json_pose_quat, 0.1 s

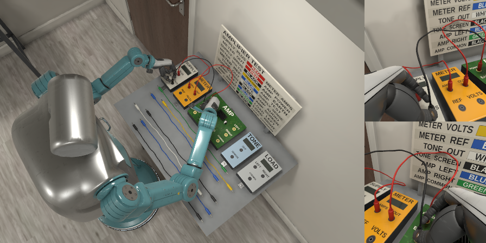R 581 -12 86, -5 52 -85, 99 10 0, 6, tips 16 32 124, 15 62 125, 7 44 68. L 534 194 87, 6 -53 -85, -99 -11 0, 6, tips 15 -32 124, 15 -63 126, 7 -43 67. Base. Camera 156 -425 1348, 21 30 -93, 81 -58 0
{"right": {"position": [0.581, -0.012, 0.086], "rotation": [0.202, -0.645, -0.714, -0.184], "gripper": 0.006, "thumb": [0.016, 0.032, 0.124], "index": [0.015, 0.062, 0.125], "middle": [0.007, 0.044, 0.068]}, "left": {"position": [0.534, 0.194, 0.087], "rotation": [0.184, 0.714, -0.643, 0.207], "gripper": 0.006, "thumb": [0.015, -0.032, 0.124], "index": [0.015, -0.063, 0.126], "middle": [0.007, -0.043, 0.067]}, "base": [0.000, 0.000, 0.000]}

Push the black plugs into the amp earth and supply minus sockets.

{"right": {"gripper": 0.007, "thumb": [0.016, 0.031, 0.124], "index": [0.015, 0.063, 0.125], "middle": [0.007, 0.043, 0.072]}, "left": {"position": [0.534, 0.194, 0.086], "gripper": 0.007, "thumb": [0.015, -0.031, 0.124], "middle": [0.006, -0.043, 0.072]}}
